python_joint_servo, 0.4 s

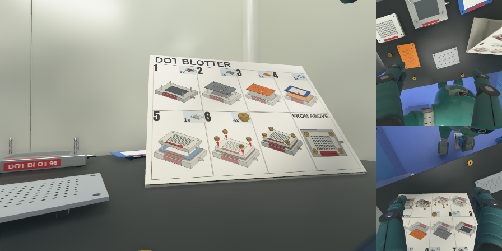R joints 160 80 -73 119 138 -107 -7, 332 -173 256, 0 0 -100, 0 100 0, 126, tips 0 -75 146, 12 74 147, -12 74 147. L joints 162 68 -83 87 -53 115 -28, 453 169 313, 0 0 -100, 0 -100 0, 126, tips 0 75 145, 12 -74 147, -12 -74 147. Torso joints 288. Base. Head -12 -1. Camera 174 -19 92, 98 -20 1, -20 -98 0
right.servo_j([2.790, 1.398, -1.268, 2.077, 2.404, -1.873, -0.126])
right.gripper.move(0.126)
right.move_thumb(0.000, -0.075, 0.146)
right.move_index(0.012, 0.074, 0.147)
right.move_middle(-0.012, 0.074, 0.147)
left.servo_j([2.833, 1.192, -1.444, 1.525, -0.926, 2.011, -0.493])
left.gripper.move(0.126)
left.move_thumb(0.000, 0.075, 0.145)
left.move_index(0.012, -0.074, 0.147)
left.move_middle(-0.012, -0.074, 0.147)
torso.move(0.288)
base.move(0.000, 0.000, 0.000)
head.move(-0.206, -0.013)

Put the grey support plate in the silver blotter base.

right.servo_j([2.797, 1.394, -1.266, 2.080, 2.409, -1.872, -0.116])
left.servo_j([2.837, 1.201, -1.441, 1.537, -0.922, 2.010, -0.488])
base.move(0.036, -0.027, -0.075)
